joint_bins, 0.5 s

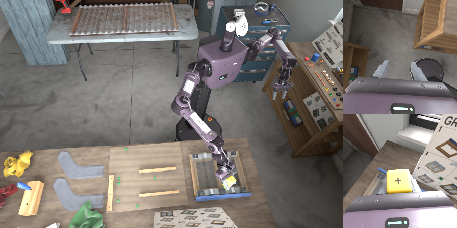R joints 96 51 -112 71 -35 -1 105, 726 -348 219, 65 10 -76, 15 -99 1, 42. L joints 90 111 -95 132 -64 -5 90, 355 387 204, 36 -12 -93, -34 -94 -1, 62. Torso joints 789. Base. Camera 868 -822 1404, -51 27 -82, 45 89 2

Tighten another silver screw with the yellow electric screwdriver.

131 130 129 129 126 133 123 75 128 129 128 129 128 128 128 144 128 128 128 128
